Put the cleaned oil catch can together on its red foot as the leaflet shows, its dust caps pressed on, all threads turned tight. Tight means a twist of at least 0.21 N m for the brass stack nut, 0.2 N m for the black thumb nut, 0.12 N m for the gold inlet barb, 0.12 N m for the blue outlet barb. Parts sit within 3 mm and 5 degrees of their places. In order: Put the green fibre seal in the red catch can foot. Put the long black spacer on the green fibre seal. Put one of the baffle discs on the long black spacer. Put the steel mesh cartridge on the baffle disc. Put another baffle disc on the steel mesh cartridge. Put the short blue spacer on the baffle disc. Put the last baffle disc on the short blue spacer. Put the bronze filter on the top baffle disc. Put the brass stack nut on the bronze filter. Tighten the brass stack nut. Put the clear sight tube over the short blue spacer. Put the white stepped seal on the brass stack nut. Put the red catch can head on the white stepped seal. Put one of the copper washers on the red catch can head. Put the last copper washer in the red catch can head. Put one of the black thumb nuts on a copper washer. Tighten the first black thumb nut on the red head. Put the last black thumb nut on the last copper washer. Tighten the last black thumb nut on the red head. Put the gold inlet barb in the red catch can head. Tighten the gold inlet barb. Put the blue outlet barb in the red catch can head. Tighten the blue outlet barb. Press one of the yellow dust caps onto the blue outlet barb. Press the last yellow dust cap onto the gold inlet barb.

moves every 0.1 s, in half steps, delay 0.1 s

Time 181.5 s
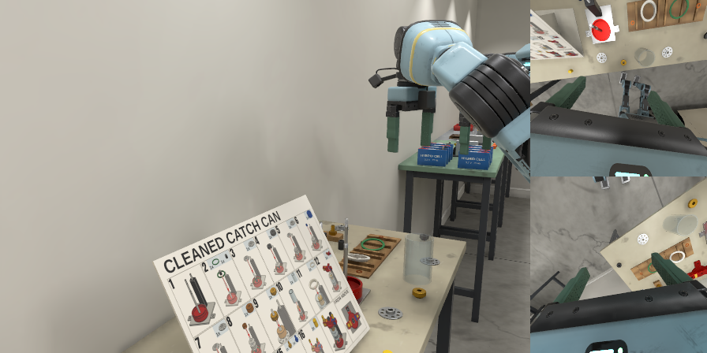C512 R639555561501600500423500436110e712520577 L577541501500600500578500563110e585510429

hold
R500496500e497504503 L500496500
R502484499e491508510 L502484499e506484498
R502470499e488504513 L502470499e508468497
R502458499501500502500e486492509 L501458497501500502500e509456495
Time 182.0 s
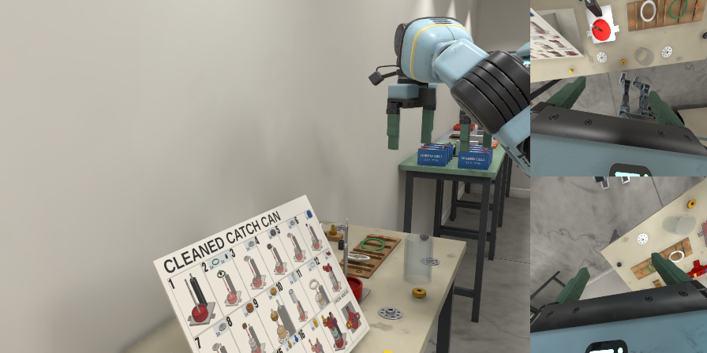C512 R639552561501600500423500436110e711521578 L577539501500600500578500563110e585509429

R499448498503500501500e486482503 L501448497e511450496
R501442497e486474496 L501442497e515446499
R501444497e492468494 L502444499502500499500e514446497
R502452499e496466495 L502452499e511450496
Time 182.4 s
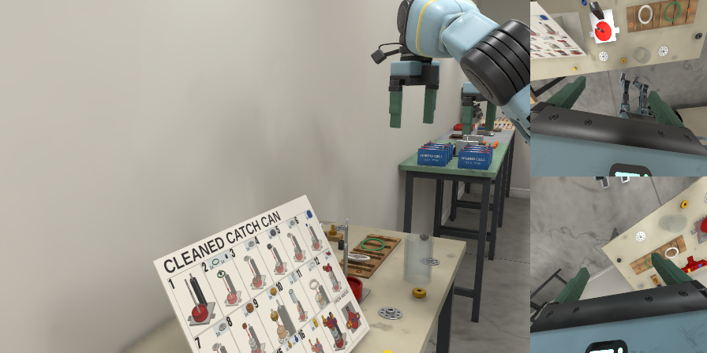C512 R639540560500600501423500436110e708517578 L577527500499600501578500563110e588498428

R500456500501500502500e500466494 L502456499e509450497
R500456500e501464491 L502456499501500502500e511450496
R502456499e500462489 L501456497e513450495
R501458497e500462487 L501458497e514452497
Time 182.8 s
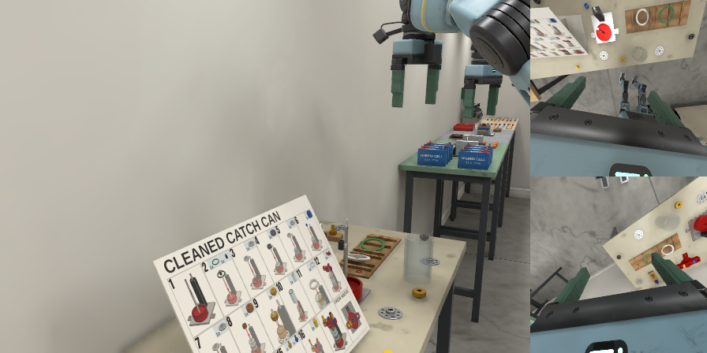C512 R640530560499600501423500436110e708510577 L578517500499600502578500563110e590487427

R499458498e501462485 L500458500e514452497
R500458500e502462482 L500460500e515450499
R501460502e503462480 L500460500e516450498
R500462500e504462475 L500462500e518452502
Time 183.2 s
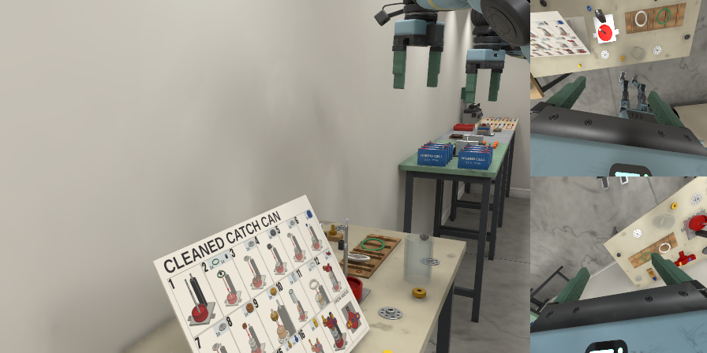C512 R640521560499600501423500436110e708502574 L578508500499600502578500563110e593477427

R499470503e503468471 L497470503e511464507
R497484503499500498500e502476470 L496484506499500498500e501478510
R494498506497500497500e498490477 L493498509497500497500e496494514
R494510506 L493508509e491508512
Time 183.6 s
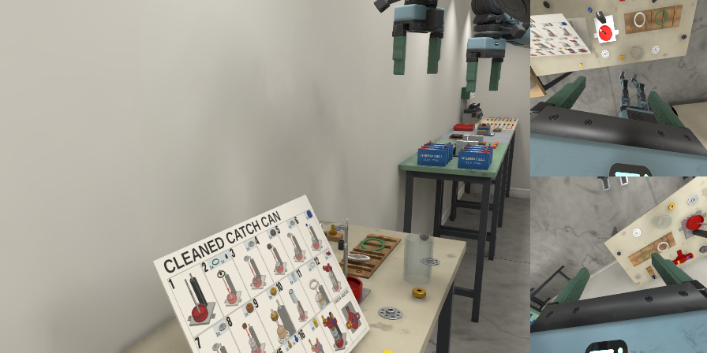C512 R640515560500600501423500436110e709494568 L577502500499600501578500563110e596469428

Le493508509
hold
R503486497
hold
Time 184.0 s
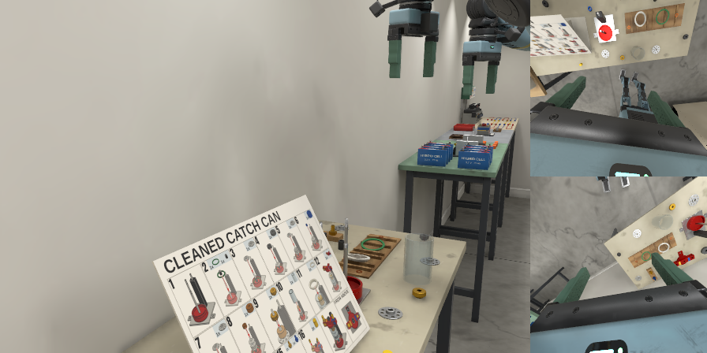C512 R639517561501600500423500436110e708495567 L576503502500600500578500563110e595469430

hold
B502503502
B505507505
B508512508
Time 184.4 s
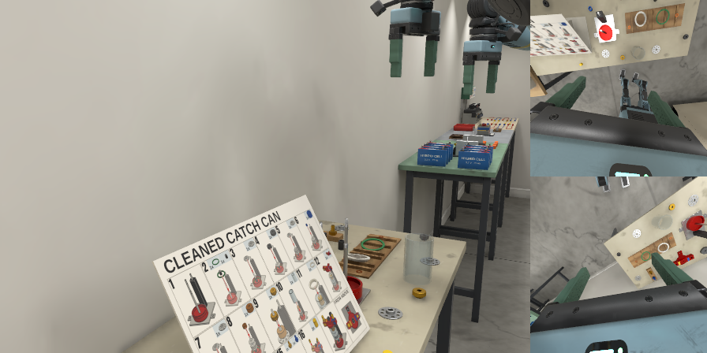C512 R638517561500600500423500436110e708495567 L576503501500600500578500563110e595469430

B510516510
B512519512
L497500499 B514522514
B516525516
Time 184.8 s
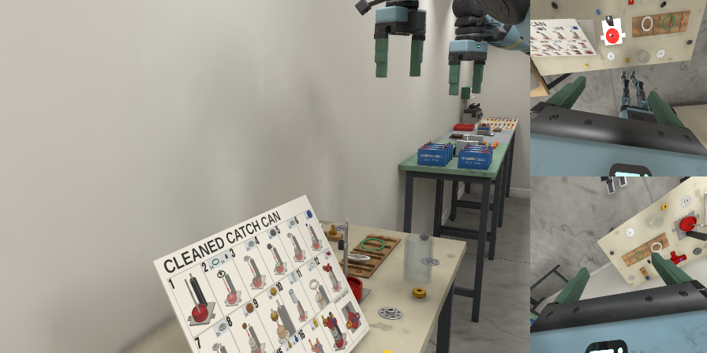C512 R626516557500600500425500434110e697495566 L566503496500600500576500566110e588469426

B518529519
B520532521
B521534522
B522536522
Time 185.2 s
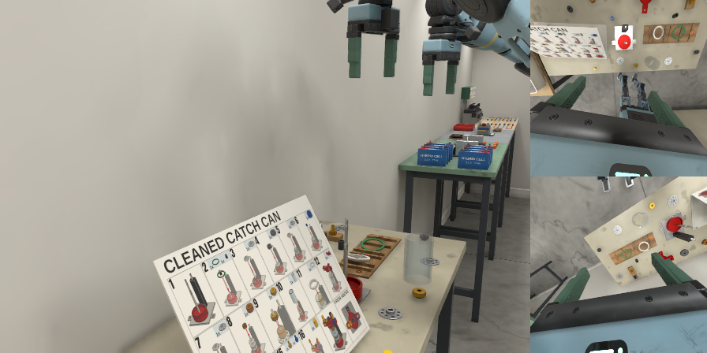C512 R609516552500600500429500430110e678495563 L552503487500600500572500569110e576469418

B523537524
B524538525
B525539525
B525540525
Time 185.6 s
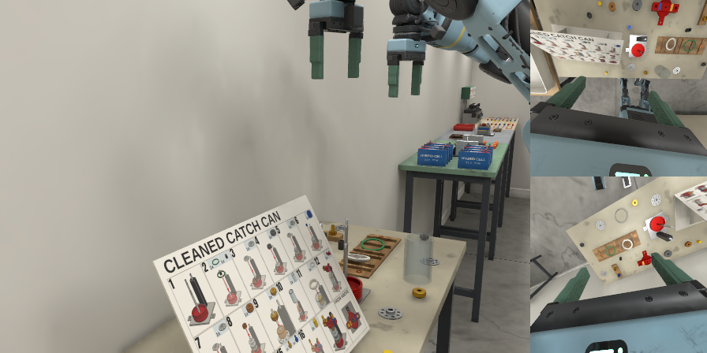C512 R581516541500600500434500424110e652495559 L530503472500600500566500575110e562469406

B525540526
B524540526
B524538525
B523536523
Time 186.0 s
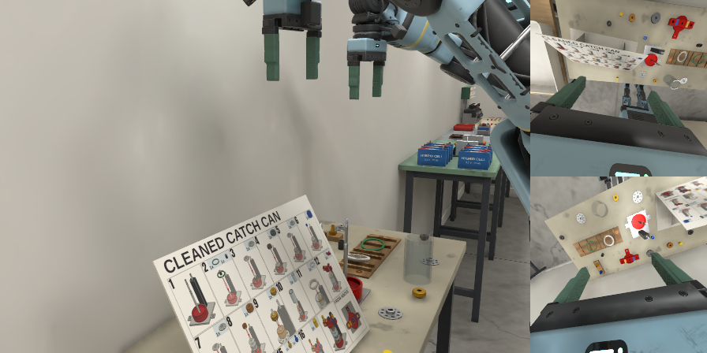C512 R555516528501600500440500420110e625495552 L509503456500600500561500580110e546469392

B522535522
B520533521
B519530520
B517527518
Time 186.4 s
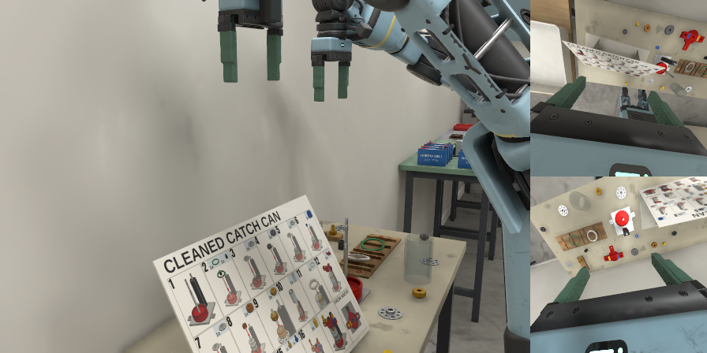C512 R534516516501600500446500416110e601495544 L493503441500600500555500583110e533469380

B516524516
B514521513
B511518511
B508514509
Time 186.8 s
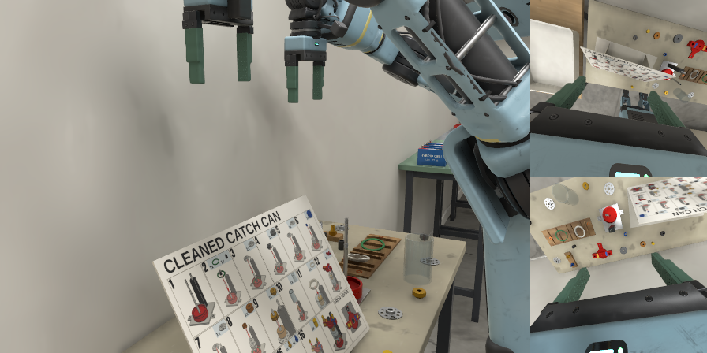C512 R520516507501600500450500414110e585495537 L482503430500600500551500586110e525469370

B506510507
B504505504
hold
hold
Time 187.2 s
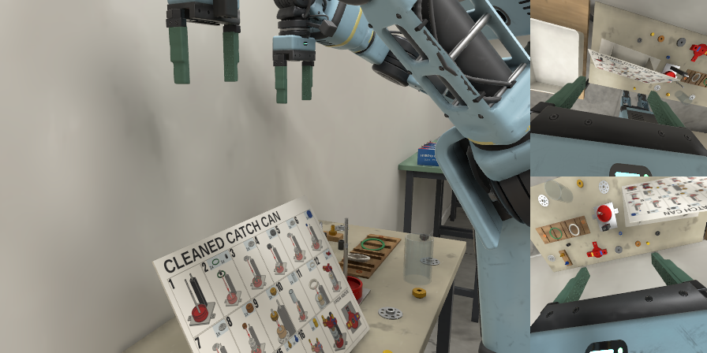C512 R515516503501600500451500413110e578495534 L478503425500600500550500587110e522469365

hold
hold
hold
hold
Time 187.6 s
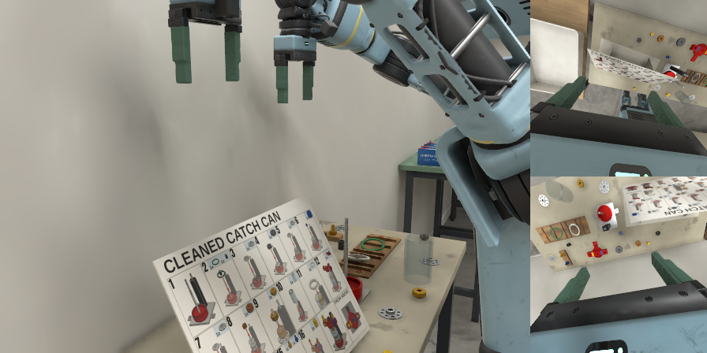C512 R516516504500600500451500413110e578495534 L479503425500600500550500587110e522469366

hold
hold
hold
hold
R512518512498508498500e515498520 L500518486500492500500e493512480
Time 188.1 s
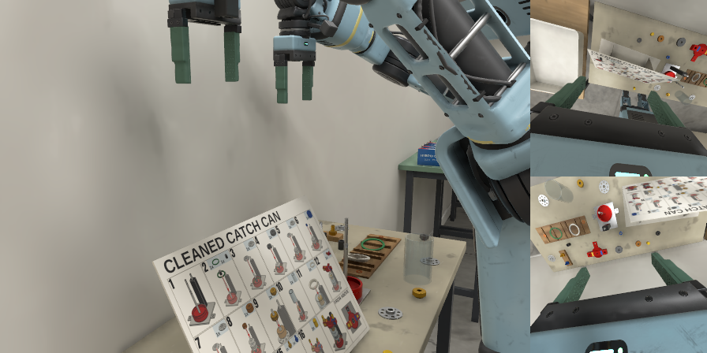C512 R515516504500600500451500413110e578495534 L479503426500600500550500587110e522469366

R525538529498516494496e535494539 L501538472500482500500e487524458
R541560547494526492500e554492558 L499560454500472500500e490532440
R550572556492532490497e564498566 L500572442500466500500
R558580562492536490500e564520572 L500580438500464500500
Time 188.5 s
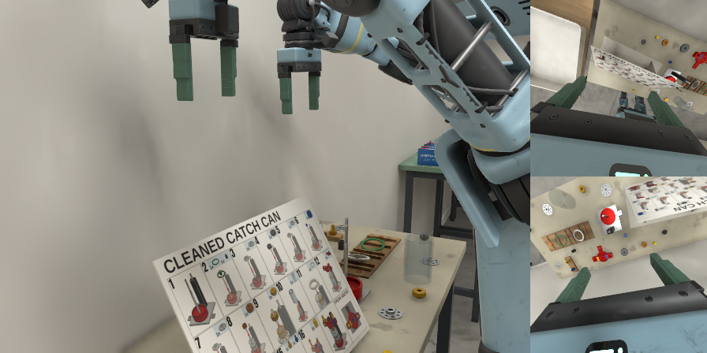C512 R520524509504600498442501419106e585494541 L479511420500600500539500592110e520473358

R558584562490536490497e560540570 L500576442500466500500
R556582564490536490500 L499558454500472500500
R556584566490536490497 L501542466500480500500
R554584564488534492500 L500522484
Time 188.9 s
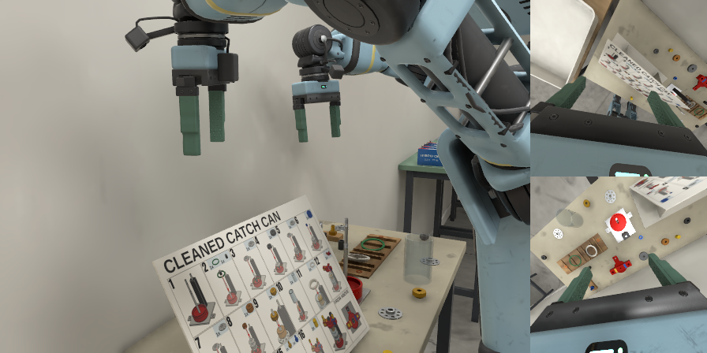C512 R532541523510599490422501437100e598500556 L479526408500600500516500599110e521480344

R554584562488536492497 L500506496500498500500
R556584562488536492500
R556584564488536494497e575544536
R554582562488536496500e577540530
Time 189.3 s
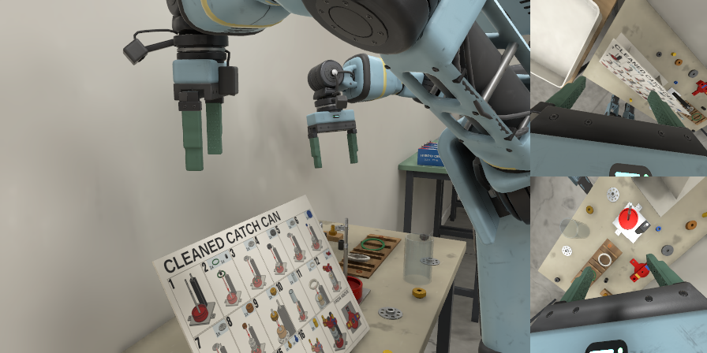C512 R543557534512597480410502457094e613512567 L479529406500600500512500599110e521482342

R552582562488536496497
R552582562486536496500
R552582564486534498497
R552582564488534500500
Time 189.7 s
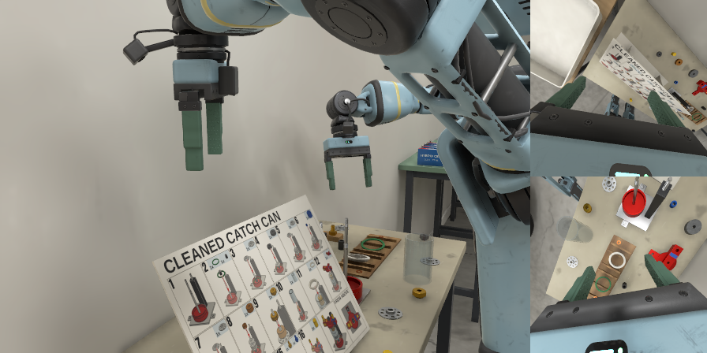C512 R556577549507594467401503485088e629521572 L479529406500600500512500599110e521482342

R550582564488536500500
R550582562486536500500
R550582562486536500495
R550582564488536502500
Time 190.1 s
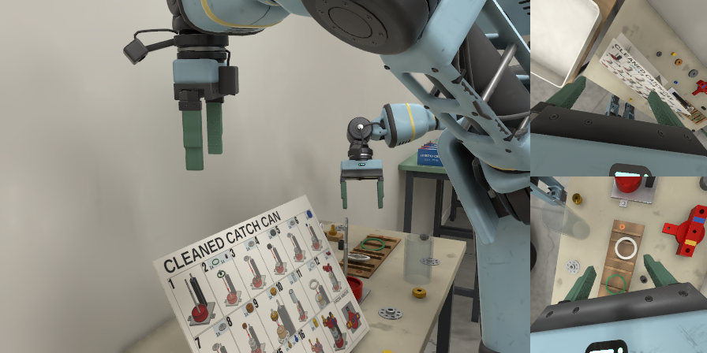C512 R566595563498590457401503511085e643530574 L479529406500600500512500599110e521482342

R546576559490532504500
R533564543492522502500e516514496
R517550523496512502500e500508500
R504526508 L498500498
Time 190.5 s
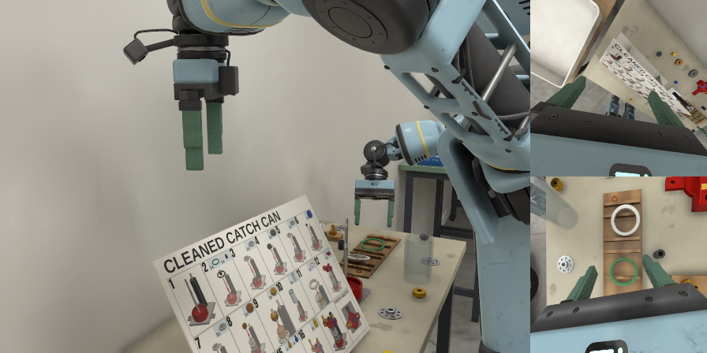C512 R576611575486586451406504533080e650535573 L479529406500600500512500599110e521482342

R502510502500502500500
hold
hold
R498524500
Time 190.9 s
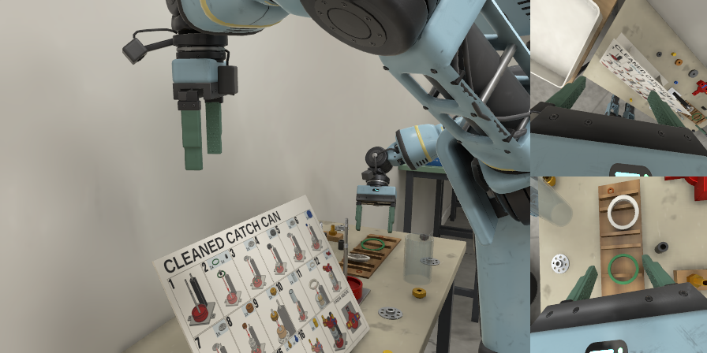C512 R577615576485586451407504535080e649536573 L479529406500600500512500599110e521482342

R496546500
R498550500
R498540502
R500522502
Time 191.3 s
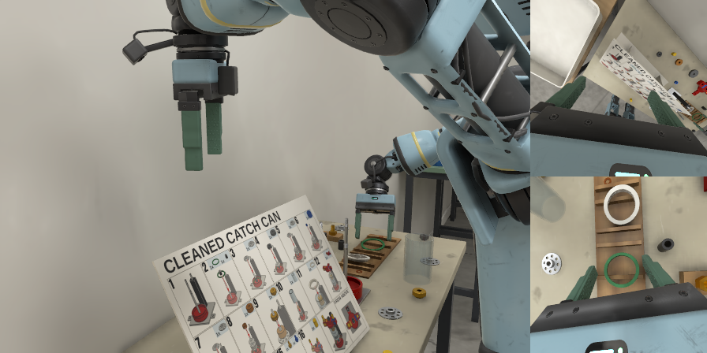C512 R576622576485586451406504535080e646538573 L479529406500600500512500599110e521482342

hold
hold
R500500500500500500484
hold
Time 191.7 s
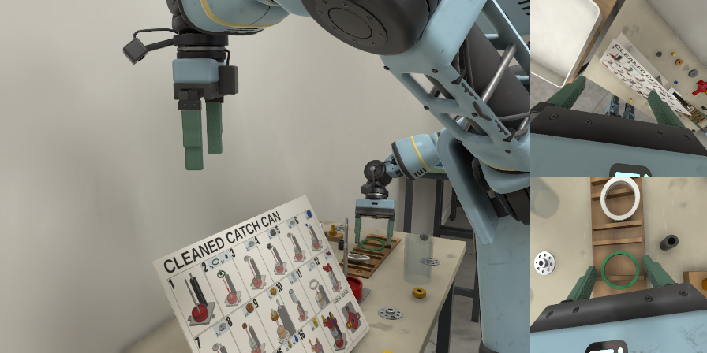C512 R576625576485586451406504535080e645540573 L479529406500600500512500599110e521482342

hold
hold
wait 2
R498474494500502500500
R492448484500504500500
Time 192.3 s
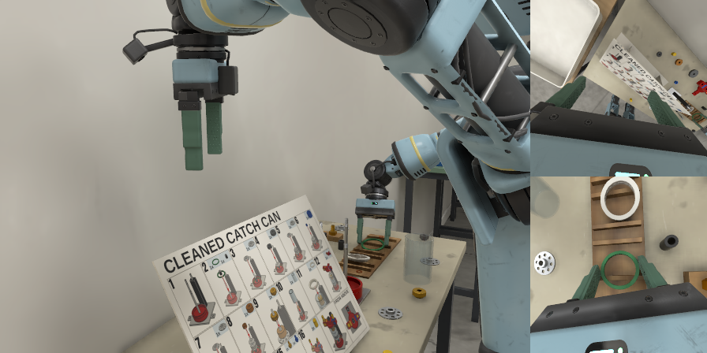C512 R576624576485586451407504535066e645540573 L479529406500600500512500599110e521482342

R477432455498508502500
R466432423496516504500
R457430405494520504500
R455428401492520504500
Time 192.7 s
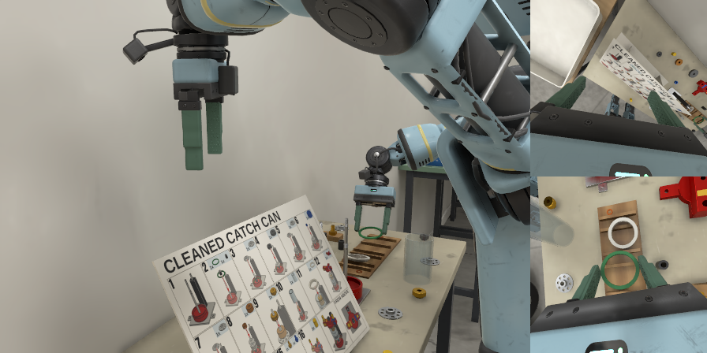C512 R571610564479585451410503543066e651535573 L479529406500600500512500599110e521482342

R455430401494520506500e510480498
R455432403494520506500e502480500
R455430403494520506500e492482502
R457434403492520504500e482486503
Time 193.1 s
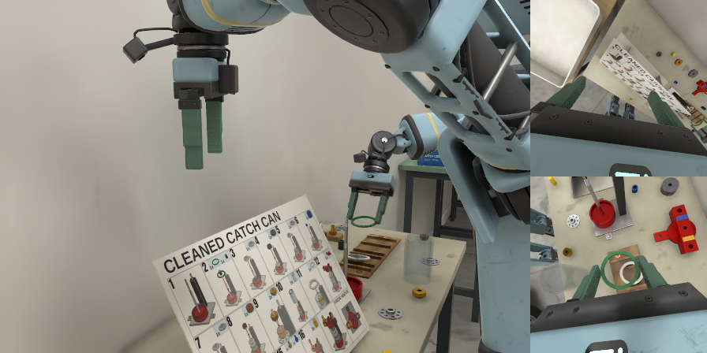C512 R562597546470582451416501554066e654531572 L479529406500600500512500599110e521482342

R455430403494520506500e474482503
R455428403494520506500
R455430403494520506500
R455434403494520506500
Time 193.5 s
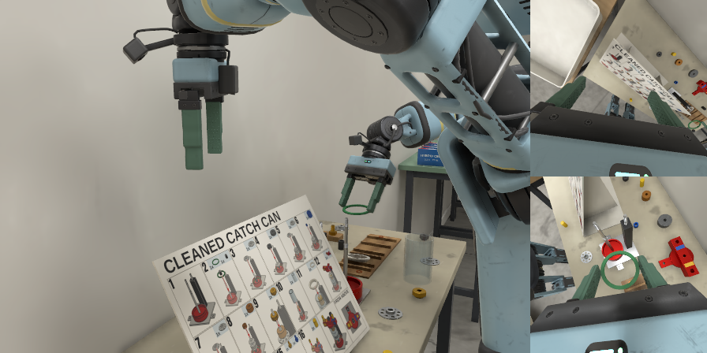C512 R552580522459578454426501567066e648527573 L479529406500600500512500599110e521482342

R455446405494520506500
R461472413496518506500e426472496
R476528445498512504500e444496496
R491578480498506502500e470528499
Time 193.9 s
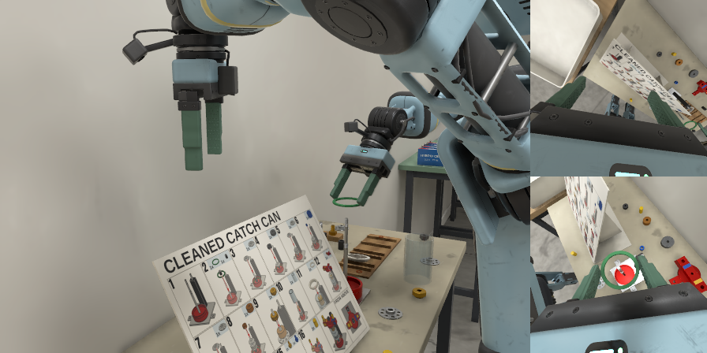C512 R543572503449575458435499576066e634522573 L479529406500600500512500599110e521482342

R500600500e486546502
R502598504e488546500
R500594502e488546498
R500594500e486548496
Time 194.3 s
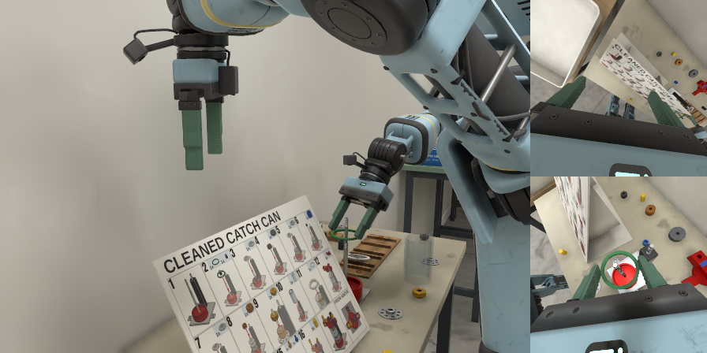C512 R543592502449575458437500577066e629529573 L479529406500600500512500599110e521482342

R500594502e486548494
R502592502e488550494
R500578502e490542492
R502562502
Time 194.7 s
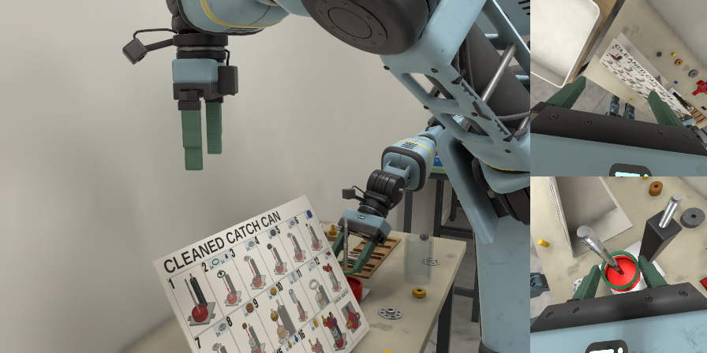C512 R543612502449575458437500577066e626539572 L479529406500600500512500599110e521482342

R500532500
hold
hold
hold
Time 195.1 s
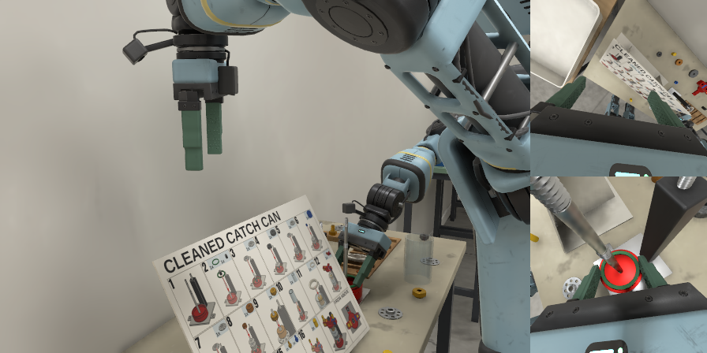C512 R543618502449575458437500577066e625544571 L479529406500600500512500599110e521482342

R500500502
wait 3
R502500500
R502502500
R500504500
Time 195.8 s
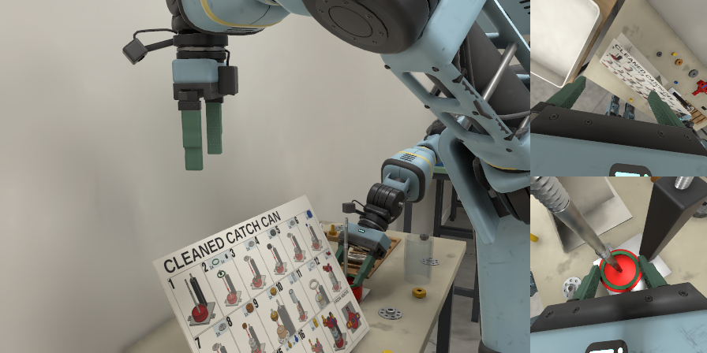C512 R543618502449575458437500577066e625544571 L479529406500600500512500599110e521482342

hold
hold
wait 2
R502498500500498500500
hold
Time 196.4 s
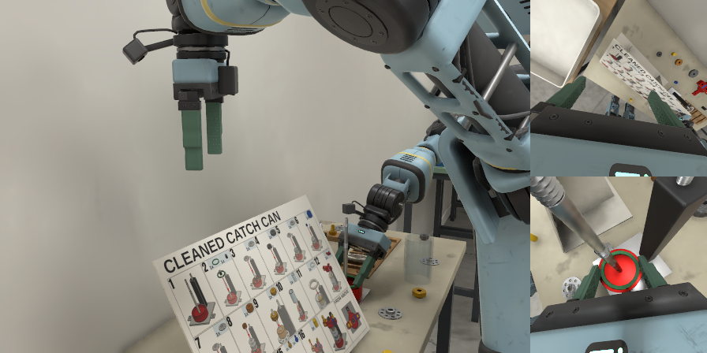C512 R543619502449575458437500577066e625544571 L479529406500600500512500599110e521482342

hold
hold
R498500498
hold
hold
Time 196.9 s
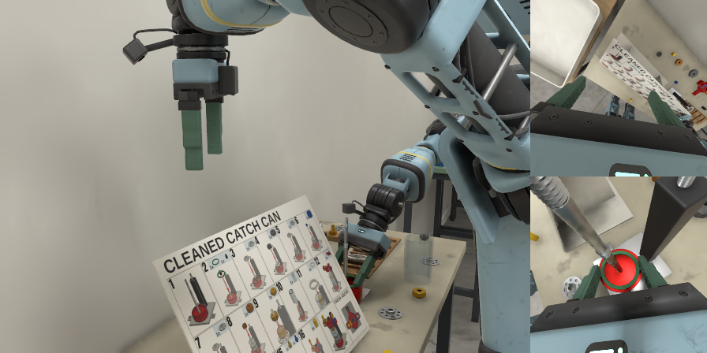C512 R543618502449575457436500577066e625544571 L479529406500600500512500599110e521482342

hold
R500500500498500500512
hold
hold
hold
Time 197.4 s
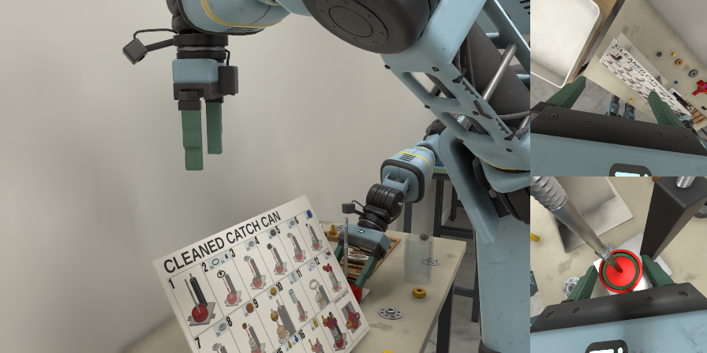C512 R543618502449574457436501577078e625544571 L479529406500600500512500599110e521482342

hold
hold
R514484510
R527468525500500500495
R531466549502498500500
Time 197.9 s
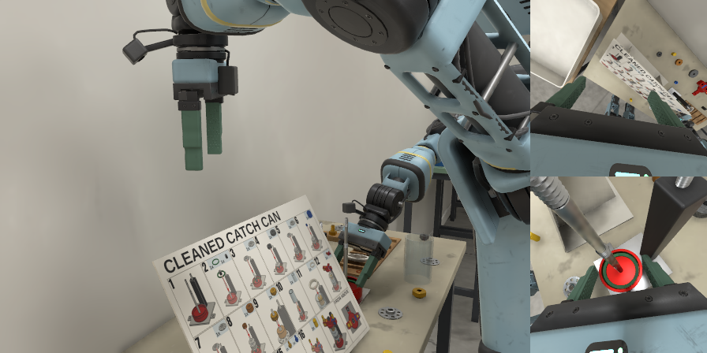C512 R544617503449574457436501577078e626543571 L479529406500600500512500599110e521482342

R526472571500494500488
R518482583500492500500
R508492582500492500500e548494503
R506500582500492500492e548520499
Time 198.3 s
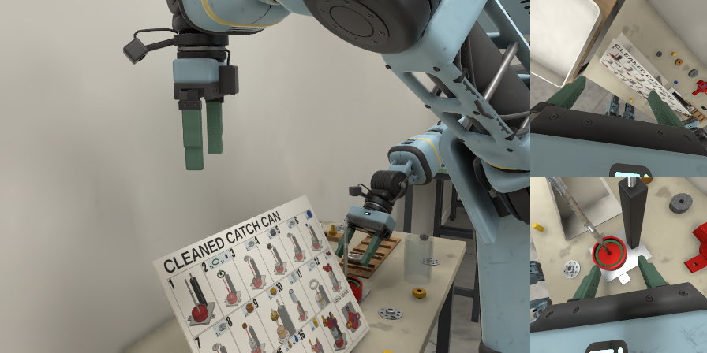C512 R549611517450575456434500575066e637534573 L479529406500600500512500599110e521482342

R507502594500490500500
R509498606500488500492
R509500612500486500500
R509500612500486500492
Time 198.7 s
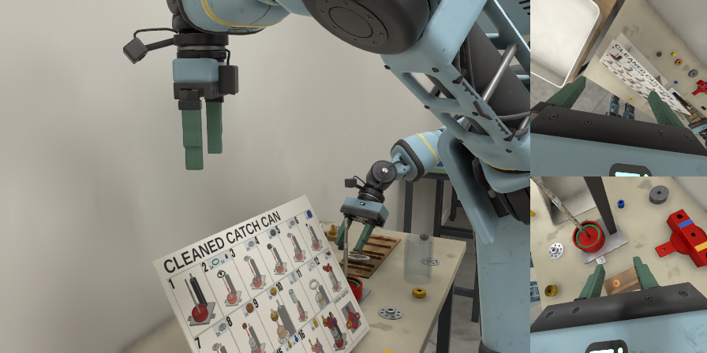C512 R551611537454575452429501570050e646537573 L479529406500600500512500599110e521482342

R507500614500488500500
R507500612500488500492
R507500610502488500500
R507502602502490500500
